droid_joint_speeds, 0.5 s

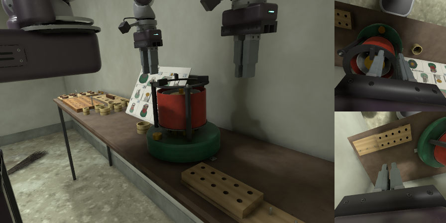R joints 30 11 39 98 1 33 -26, 362 -364 298, 0 1 -100, 9 100 1, 9. L joints -36 21 25 107 0 27 38, 345 -22 289, 1 0 -100, -2 100 0, 32. Torso joints 879. Base. Camera -36 -625 352, 57 77 -28, 80 -60 -6

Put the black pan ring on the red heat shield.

[0.00, 0.01, 0.00, -0.01, 0.00, 0.00, -0.01, 0.90, 0.38, -0.41, 0.13, 0.50, 0.02, -0.23, -0.40, 0.60, 0.000, 0.000, 0.000, 0.000]
